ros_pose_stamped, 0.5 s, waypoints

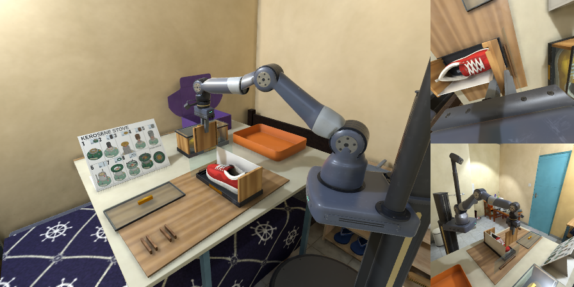R 669 -207 1050, 0 0 -100, 82 -57 0, 11. Base. Camera 286 850 1480, 27 -87 -41, -96 -28 -4
pose: {position: {x: 0.6695, y: -0.2067, z: 1.0496}, orientation: {x: 0.887, y: 0.462, z: -0.002, w: 0.000}}
gripper: {position: 0.0115}
base: {forward: 0.0000, left: 0.0000, turn_left: 0.000}

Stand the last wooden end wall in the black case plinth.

pose: {position: {x: 0.6691, y: -0.2057, z: 0.9607}, orientation: {x: 0.885, y: 0.466, z: -0.001, w: -0.001}}
gripper: {position: 0.0004}
base: {forward: 0.0000, left: 0.0001, turn_left: 0.000}
